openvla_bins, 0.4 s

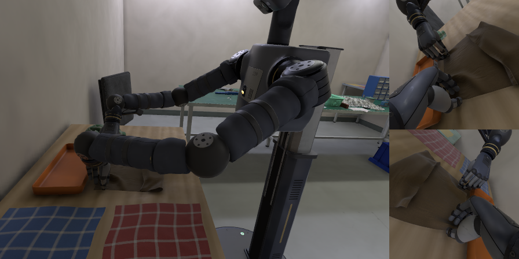R -324 108 929, -10 95 31, 8 31 -95, 14, tips 15 29 125, 21 58 126, 4 57 126, -12 59 122, -27 58 109. L -296 174 765, -10 91 40, 23 41 -88, 13, tips 15 -30 125, 21 -58 125, 4 -58 125, -12 -55 121, -28 -60 109. Base. Camera 1279, 9 -93 -36

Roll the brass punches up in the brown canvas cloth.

128 129 124 128 128 128 0 128 134 128 128 122 127 128 122 127 128 123 128 127 123 128 127 126 131 131 128 130 0 128 122 128 128 134 128 128 133 128 128 133 129 128 133 128 128 128 128
